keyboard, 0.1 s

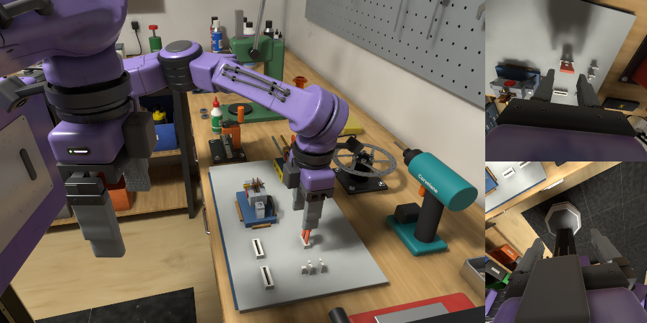R -134 247 275, 0 100 0, -1 0 -100, 94. L 117 433 468, 1 100 0, 21 0 -98, 44. Base. Camera 527, 0 55 83, 100 1 0

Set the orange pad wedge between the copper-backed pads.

L> f3
